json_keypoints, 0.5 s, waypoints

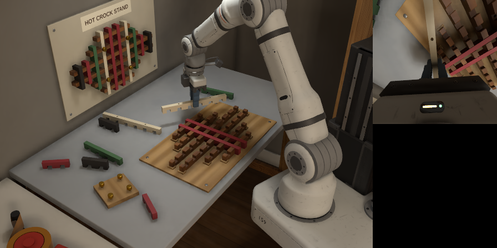R 50 -539 878, 0 -1 -100, 25 97 -1, 13. Base. Camera 803 534 1671, -46 -69 -56, -83 56 -2
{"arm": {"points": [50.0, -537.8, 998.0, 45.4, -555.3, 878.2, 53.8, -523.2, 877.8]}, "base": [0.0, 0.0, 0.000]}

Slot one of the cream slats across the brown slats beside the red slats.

{"arm": {"points": [31.8, -463.1, 996.8, 23.7, -471.0, 876.9, 38.9, -457.7, 876.7]}}
